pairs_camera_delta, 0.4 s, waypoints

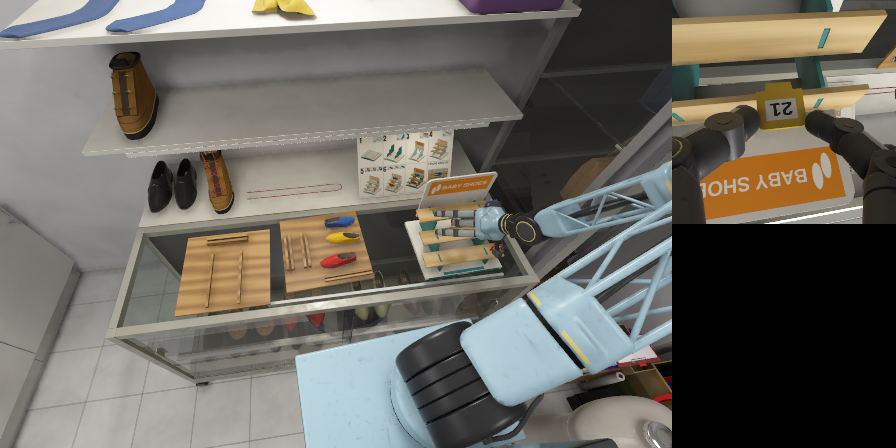R 437 -9 1052, -27 -5 96, -96 6 -26, 36, tips 0 -32 176, 30 94 176, 0 27 177, -30 95 176. Base. Head -12 53. Camera 1960, 0 -60 -80

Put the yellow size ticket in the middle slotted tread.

position x=+104 y=-35 z=-5 rotation rx=+0.9 ry=+0.2 rz=-0.1 grip=-15 thumb thumb_x=+0 thumb_y=+8 thumb_z=-2 index index_x=+0 index_y=+0 index_z=+0 middle middle_x=+0 middle_y=-11 middle_z=-3 ring ring_x=+0 ring_y=+1 ring_z=+0
